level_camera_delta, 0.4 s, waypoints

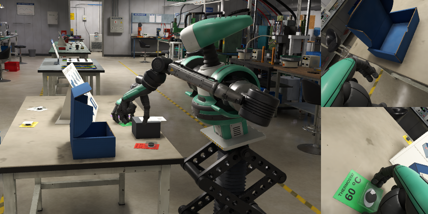R -171 478 1952, 0 100 1, -89 0 -46, 59, tips 15 9 124, 23 84 125, 6 84 125, -9 40 66, -21 39 59. L -77 322 1311, 2 100 -1, 94 -2 -35, 52, tips 15 -13 124, 24 -80 125, 6 -80 126, -10 -40 66, -22 -39 59. Base. Camera 494, 1 20 98, 100 -3 0

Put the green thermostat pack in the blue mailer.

R500500500500500500487t500506500i500492500m500492500r500500499l500500500 Lt500500500i500500500m501500500r500500500l500500499
